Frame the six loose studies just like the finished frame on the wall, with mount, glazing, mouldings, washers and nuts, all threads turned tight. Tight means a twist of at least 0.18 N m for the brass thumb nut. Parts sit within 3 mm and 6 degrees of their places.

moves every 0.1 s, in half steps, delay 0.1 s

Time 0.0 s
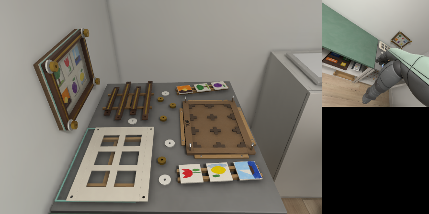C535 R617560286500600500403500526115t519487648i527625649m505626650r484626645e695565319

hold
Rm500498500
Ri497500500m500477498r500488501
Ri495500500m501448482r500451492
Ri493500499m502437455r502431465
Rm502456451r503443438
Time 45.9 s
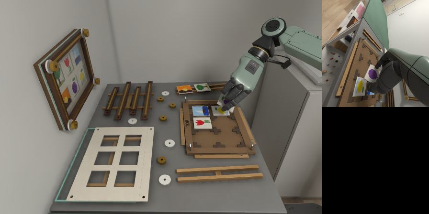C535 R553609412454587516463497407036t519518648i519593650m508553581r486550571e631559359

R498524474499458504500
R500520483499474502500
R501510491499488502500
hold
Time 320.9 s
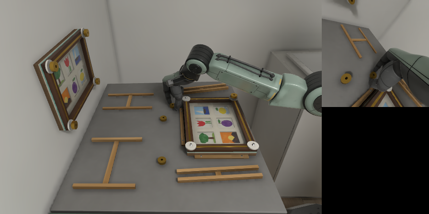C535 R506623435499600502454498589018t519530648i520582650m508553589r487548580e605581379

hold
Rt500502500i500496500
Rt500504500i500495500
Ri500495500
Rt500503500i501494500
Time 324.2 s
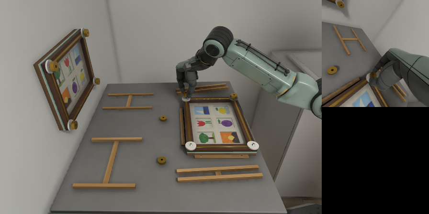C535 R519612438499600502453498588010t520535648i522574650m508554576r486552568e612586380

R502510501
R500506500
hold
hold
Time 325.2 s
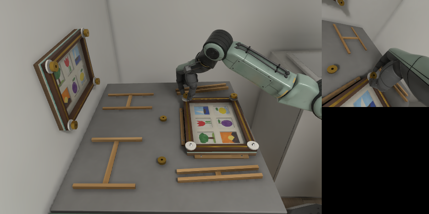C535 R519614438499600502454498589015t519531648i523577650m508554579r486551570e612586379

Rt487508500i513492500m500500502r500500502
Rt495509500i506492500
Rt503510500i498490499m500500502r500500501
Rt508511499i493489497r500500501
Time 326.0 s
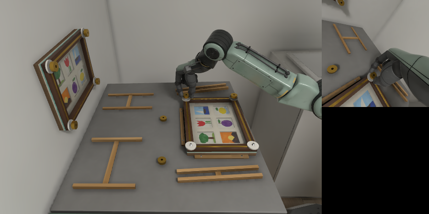C535 R520614438499600502453498588000t506541649i535566650m508554583r486551574e612586379

Rt512506498i494494497
Rt513507497i494493496
R500500500t513509497i494493496
Rt512510497i494492497r500499501
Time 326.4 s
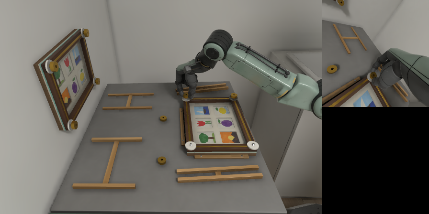C535 R520614438499600502453498588006t512537648i529570650m508554584r486551574e612586379

Rt510511497
Rt505500499i496501500
Rt503498500i498503500
Rt503496500i499505500
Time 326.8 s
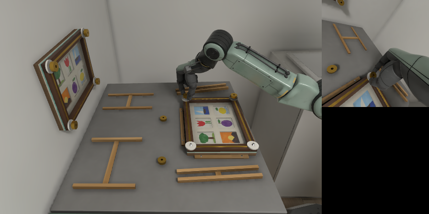C535 R520614438499600502453498588010t520534648i522573650m508554584r486550575e613586379

Rt499497500i501504500
Rt492499500i508501500
Rt485504500i514496500
Rt483508500i515492500
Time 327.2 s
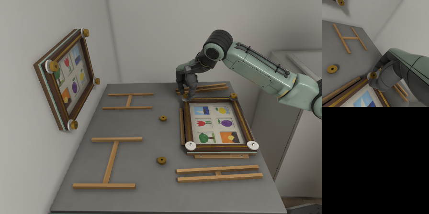C535 R519614438498600502453498588016t521531648i522578650m508554584r486550575e612586379

Rt489509500i509492500
Rt499509500i501491499
Rt507511499i495490497
Rt509511498i493489496
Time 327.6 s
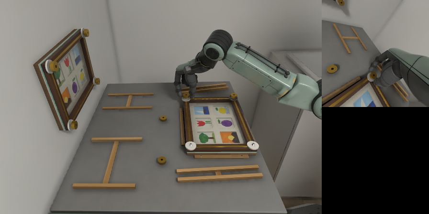C535 R519614438499600502454498589002t503540649i538568650m508554584r486550575e612586379

Rt510506499i495493498
Ri495493498
Rt511505499i495494497
Rt512506498i494494496
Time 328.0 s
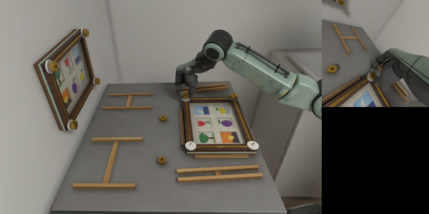C535 R519614438499600502454498589000t506541648i534567650m508554584r486550575e613586379

R500500500501500498500t513507497i494493496
Rt513508497i493493496
Rt513510497i494492497
Rt512511497i495490497
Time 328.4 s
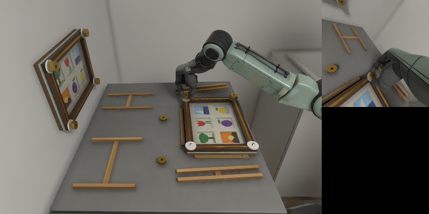C535 R520614438499600502453498588008t512536648i528571650m508554584r486550575e612586379

hold
Rt504499500i498501500
Rt501496500i499505500
Rt499496500
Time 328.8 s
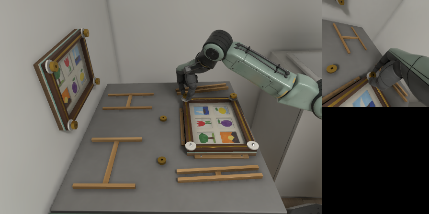C535 R520614438499600502453497588011t522534649i521573650m508554584r486550575e612586379

Rt494498500i504503500
Rt487502500i511498500
Rt484507500i516494500
Rt486509500i513492500
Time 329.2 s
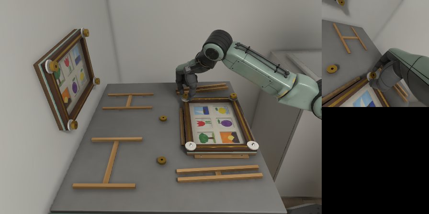C535 R519614438499600502453497588016t515531649i526577650m508554584r486550575e612586379

Rt495509499i505491499
Rt504510499i497490498
Rt509511499i493488497
Rt510506500i494492498
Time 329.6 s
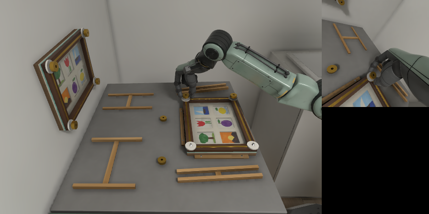C535 R519614438499600502453498588001t503541648i538568650m508554584r486550575e612586379

hold
Rt510505499i495494497
Rt510506498i494493496
Rt511506497i493493496
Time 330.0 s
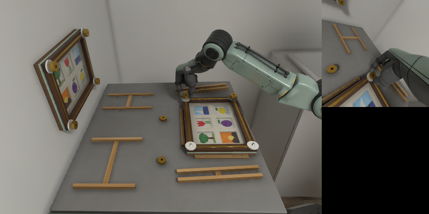C535 R519614438499600502453497588001t508541649i534567650m508554584r486550575e612586379

Rt512507497i493493496
Rt512508497i493492496
Rt512510497i495491496
Rt510511497i497490497
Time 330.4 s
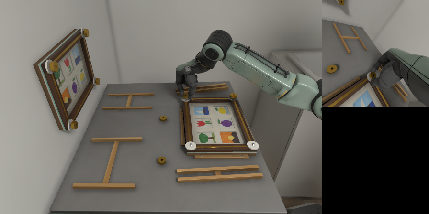C535 R520614438499600502453498588008t515536648i526572650m508554584r486550575e612586379

Rt505500500i498501500
Rt503497500i498504500
Rt502496500i499505500
Rt498497500i502503500
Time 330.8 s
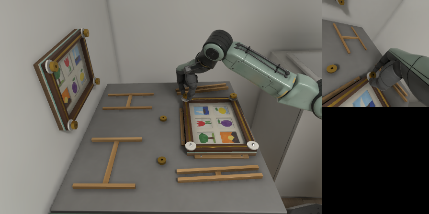C535 R520614438499600502453498588011t520534648i521574650m508554584r486550575e612586379

Rt490500500i509500500
Rt484505500i514496500
Rt484509500i514492500
Rt491509500i508492500
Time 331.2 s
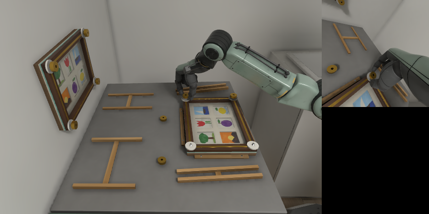C535 R519614438499600502453498588014t512532649i530576650m508554584r486550575e612586379

Rt501510499i500491498
Rt508511498i495489497
Rt509510498i493489497
R500500500t510506500i495492498
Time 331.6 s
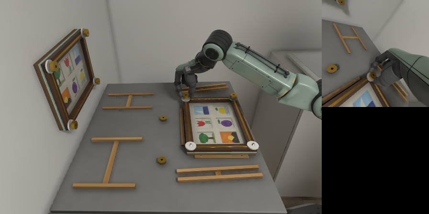C535 R519614438499600502453498588000t505542648i537567649m508554584r486550575e612586379

Rt510505499i495493497
Rt511505499i494493497
Rt512506498i493493496
Rt513507498i493493496
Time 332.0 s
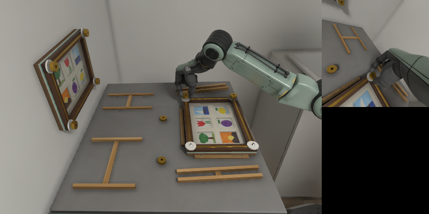C535 R519614438499600502453497588002t507540648i534568650m508554584r486550575e612586379

Rt513508497i493492496
Rt513510497i494491496
Rt511511497i496490497
Rt509512497
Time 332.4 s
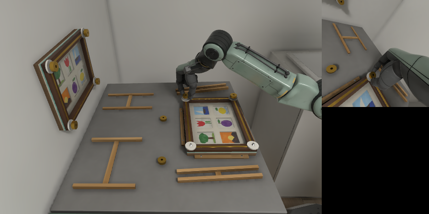C535 R520614439499600502453497588009t516536648i524573650m508554584r486550575e612586379

Rt504498500i499502500
Rt502495500i499505500
R498500499t499495500i500504500
Rt493498500i506502500
